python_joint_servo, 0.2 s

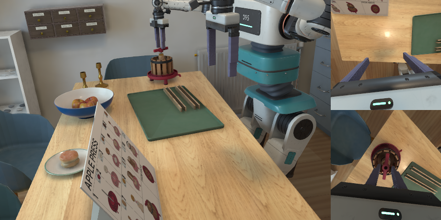R joints 66 92 -58 70 -92 98 138, 327 -680 223, 0 0 -100, -35 94 0, 40. L joints 117 60 -90 101 108 -110 44, 420 320 356, 0 0 -100, 0 -100 0, 128. Torso joints 377. Base. Camera 863 1198 640, -25 -88 -40, -95 30 -6
right.servo_j([1.158, 1.610, -1.009, 1.228, -1.606, 1.717, 2.408])
right.gripper.move(0.040)
left.servo_j([2.036, 1.049, -1.577, 1.758, 1.885, -1.912, 0.765])
left.gripper.move(0.128)
torso.move(0.377)
base.move(0.000, 0.000, 0.000)

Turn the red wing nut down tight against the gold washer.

right.servo_j([1.179, 1.588, -0.976, 1.194, -1.640, 1.763, 2.389])
